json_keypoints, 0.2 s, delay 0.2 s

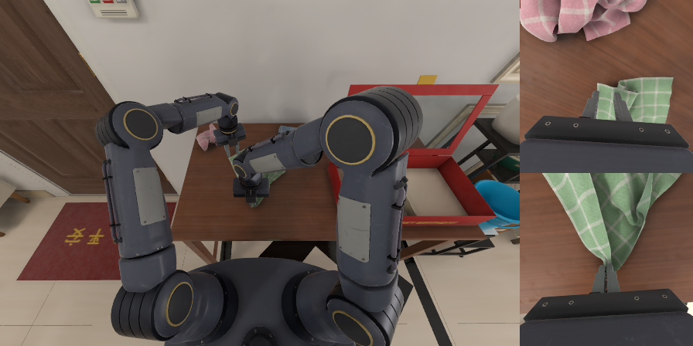R 366 28 27, 0 0 -100, 0 -100 0, 2. L 588 114 43, 0 0 -100, 40 -91 0, 27. Base. Head 0 54. Camera 46 1 650, 58 0 -81, 0 -100 0
{"right": {"points": [366.0, 28.0, 147.1, 365.6, 38.6, 27.1, 365.6, 16.7, 27.1]}, "left": {"points": [588.6, 114.1, 162.8, 597.8, 92.9, 42.8, 579.0, 135.6, 42.9]}, "base": [0.0, 0.0, 0.000], "head": [0.001, 0.948]}

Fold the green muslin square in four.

{"right": {"points": [365.8, 28.2, 147.1, 365.6, 38.5, 27.1, 365.6, 17.2, 27.2]}, "left": {"points": [588.6, 115.0, 138.2, 597.7, 93.6, 18.2, 578.9, 136.3, 18.2]}, "base": [0.0, 0.1, 0.000], "head": [0.003, 0.948]}
